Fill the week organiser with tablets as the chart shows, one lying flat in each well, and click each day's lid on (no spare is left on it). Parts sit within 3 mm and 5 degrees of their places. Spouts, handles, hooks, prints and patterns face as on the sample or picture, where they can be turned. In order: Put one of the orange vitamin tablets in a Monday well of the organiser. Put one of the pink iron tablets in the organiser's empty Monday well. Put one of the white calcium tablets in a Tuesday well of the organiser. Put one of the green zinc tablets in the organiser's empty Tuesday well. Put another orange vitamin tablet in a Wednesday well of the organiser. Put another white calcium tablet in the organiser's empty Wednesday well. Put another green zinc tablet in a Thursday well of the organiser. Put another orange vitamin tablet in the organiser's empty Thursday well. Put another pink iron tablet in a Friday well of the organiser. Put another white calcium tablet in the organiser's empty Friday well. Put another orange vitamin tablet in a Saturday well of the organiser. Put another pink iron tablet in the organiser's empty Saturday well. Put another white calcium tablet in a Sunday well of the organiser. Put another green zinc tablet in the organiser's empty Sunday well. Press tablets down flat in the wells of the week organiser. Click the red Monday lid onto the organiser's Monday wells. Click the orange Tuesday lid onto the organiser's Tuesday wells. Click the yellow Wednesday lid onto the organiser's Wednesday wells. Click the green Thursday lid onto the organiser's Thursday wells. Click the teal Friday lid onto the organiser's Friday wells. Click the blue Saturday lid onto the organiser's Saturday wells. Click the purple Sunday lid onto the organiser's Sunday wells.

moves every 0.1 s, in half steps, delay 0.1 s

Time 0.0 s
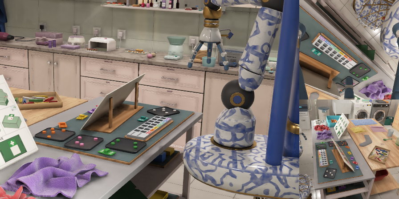C515 R561576677499600501483500402142t500418647i571541647m429541647e601508605

hold
B503500494
B510499480
B518498463
B526497448
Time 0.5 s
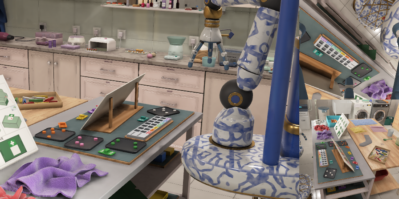C515 R561576679499600501479501402142t500418647i571541647m429541647e599508606

B530497440
B530497439
B526497446
B519498460
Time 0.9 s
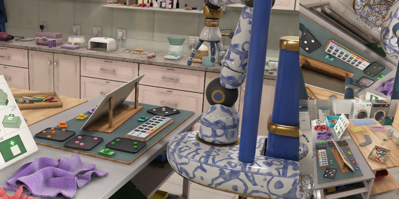C515 R563576687499600501462501407142t500418647i571541647m429541647e589508608

B510499478
hold
hold
hold
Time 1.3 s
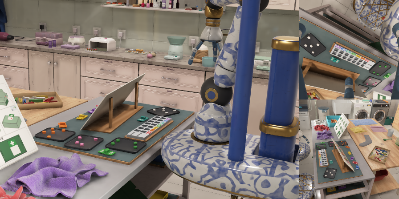C515 R564576689499600501457500410142t500418647i571541647m429541647e584508610

hold
R482500504
R464502508
R435504516
